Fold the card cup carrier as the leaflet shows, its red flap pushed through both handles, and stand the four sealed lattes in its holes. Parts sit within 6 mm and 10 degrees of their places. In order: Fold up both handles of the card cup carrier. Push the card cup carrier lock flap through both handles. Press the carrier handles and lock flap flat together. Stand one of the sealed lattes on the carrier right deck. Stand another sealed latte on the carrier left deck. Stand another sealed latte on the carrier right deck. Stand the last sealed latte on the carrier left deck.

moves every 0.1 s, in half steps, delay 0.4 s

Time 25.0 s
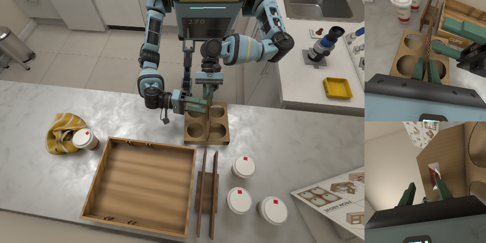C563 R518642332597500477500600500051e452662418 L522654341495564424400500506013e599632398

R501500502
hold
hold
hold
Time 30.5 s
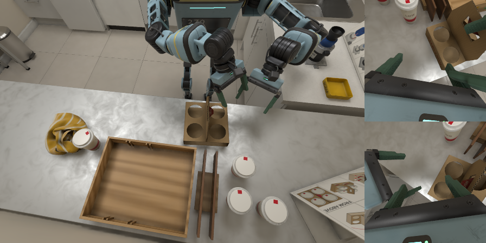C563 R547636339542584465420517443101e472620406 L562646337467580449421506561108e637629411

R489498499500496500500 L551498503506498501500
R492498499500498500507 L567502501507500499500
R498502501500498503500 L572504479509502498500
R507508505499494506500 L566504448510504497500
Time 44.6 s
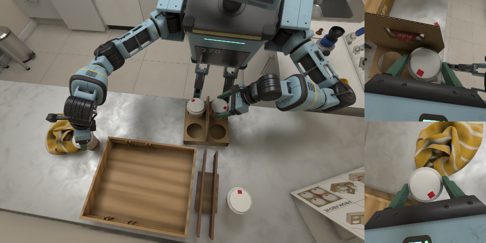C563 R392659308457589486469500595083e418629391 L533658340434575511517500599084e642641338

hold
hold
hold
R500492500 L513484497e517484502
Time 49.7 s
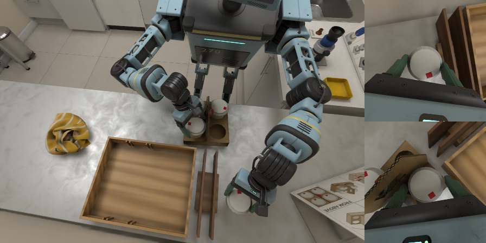C563 R509659318536589472439500421094e433640377 L541659248476590464417500555083e602621328

R473452511491500502500 L501454576500560500500
R475466504492500503500 L501466596500570500500
R476474501494500502500 L500472610500572500500
R477482500496498501500 L500476620502574499500
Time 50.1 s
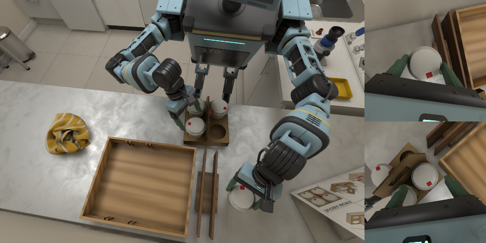C563 R503646322536589471439499421094e430634378 L541648252474590466420500561083e604617328

R480486500 L499480625503574500500
R482488499500498500500 L499482625503574500500
R483490498504498499500 L500484622500574500500
R486488501507496499500 L497486612500574500500
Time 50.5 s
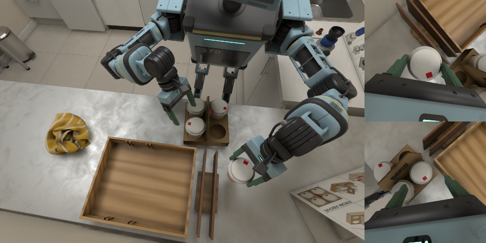C563 R497638323534587466439493421094e426630382 L541640277459590485468501595083e621618329

R485484504509496498500 L495490601503572500500
R485480504512496496500 L489498580503570500500
R484478505513494494500 L486506557500564500500
R485480504512494496500 L485512532502540499500
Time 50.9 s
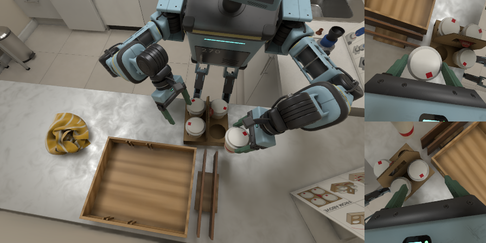C563 R494636323535588468441495420094e425629382 L541637303458590508522501598083e626620330

R490486503510496497500 L487510513
R496492501 L492506503
hold
hold
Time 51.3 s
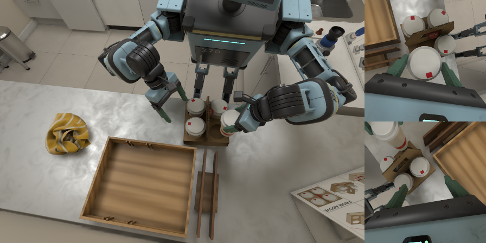C563 R491631324539589477444503417094e425627382 L539637315465590525559501580083e622622329

hold
L483512501
L468526502500498500500
L471538502
L484544500
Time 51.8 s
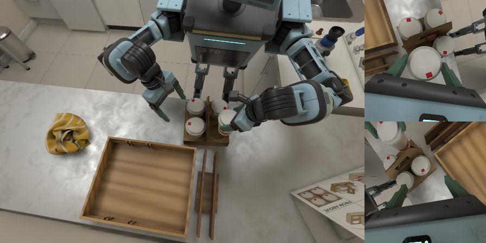C563 R490630324540589480445507417094e425626381 L538639316466590526561500579083e620623329

L493554501
L496558501
L496552501
R498500501 L497540500
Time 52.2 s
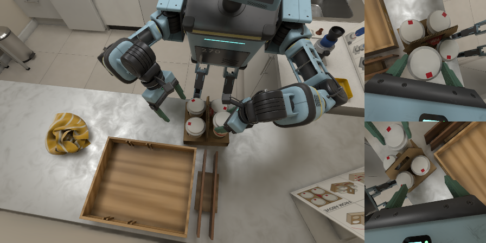C563 R490630324540589480445507417094e425625381 L533644316466590526561500580083e617625328

L497524500
L500512500500500500511
L500508500
hold
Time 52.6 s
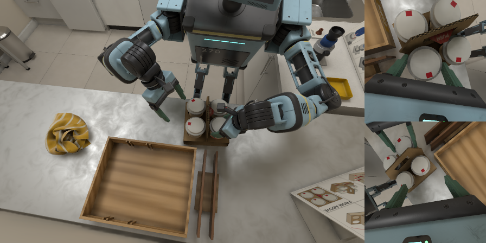C563 R490630324540589480445507417094e425626381 L531657317466590526561500580083e618632329

hold
hold
hold
L506480495
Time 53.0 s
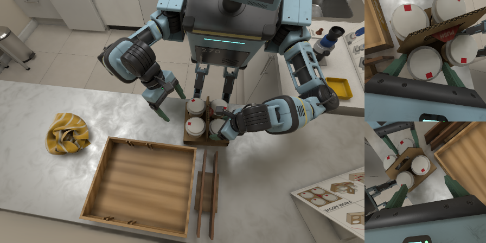C563 R490630324540589480445507417094e425626382 L531659317466590526561499580094e618633329

L514458489
L524440481500500503500e513460497
L531430478498500504500e520460500
L541428471493500511500
L547434466491500515500
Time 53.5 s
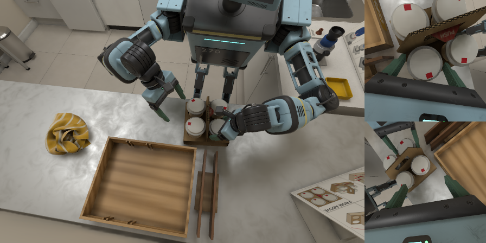C563 R490630324540589480445507417094e425626382 L532657316466590526561500580094e618631329

L547444469496498508500
L540456476503496498500
L528474483504496492500
L517486492504498492500
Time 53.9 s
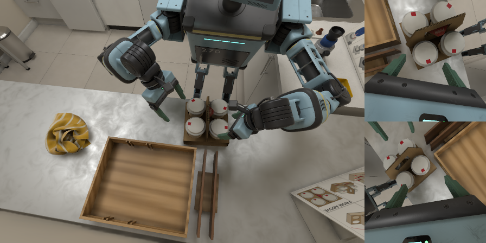C563 R490630324540589480445507417094e425626382 L538644311462589524560504580094e623625329

L508496497
hold
hold
L500500500
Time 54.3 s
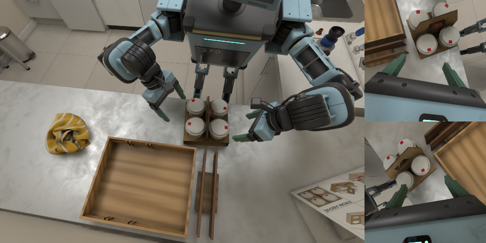C563 R490630324540589480445507417094e425626382 L547634306461589523559505581094e626620330

hold
hold
hold
hold
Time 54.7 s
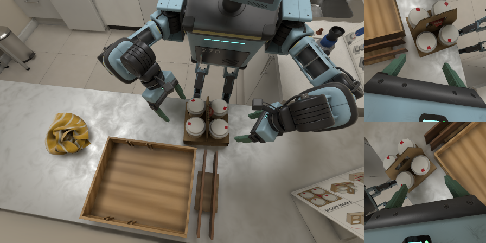C563 R490630324540589480445507417094e425626382 L548633305462590524558503581094e626620330

hold
hold
hold
hold
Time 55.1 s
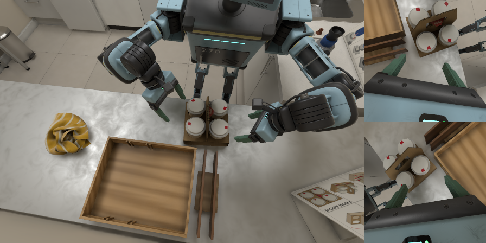C563 R490630324540589480445507417094e425626382 L548633305462590524558503581094e626620330

hold
hold
hold
hold
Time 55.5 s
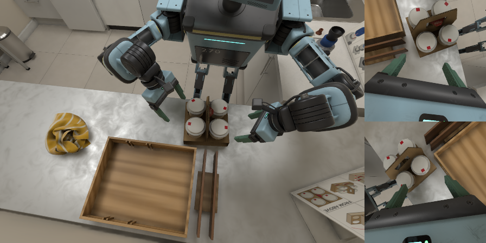C563 R490630324540589480445507417094e425626382 L548633305462590524558503581094e626620330

done
